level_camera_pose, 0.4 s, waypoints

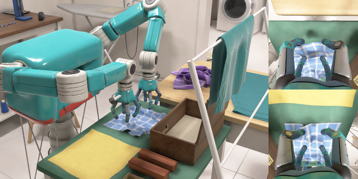R -45 676 1144, -1 100 -1, -20 0 98, 58, tips 0 -36 123, 36 0 123, 0 36 123, -35 0 123. L 53 698 1291, -1 100 -1, 98 1 20, 63, tips 0 39 124, 39 0 124, 0 -37 124, -38 0 124. Base. Camera 737, -1 44 90, 100 1 0
R489669536499600499480500598058t500500500i500500500m500500500r500500500 L513674573499600499598501520063t500500500i500500500m500500500r500500500 B500500500

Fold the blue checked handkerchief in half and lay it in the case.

R489669536500600500480500598058t500501500m500499500 L511669570500600502598499521071t500503500i502500500m500495499r496500499
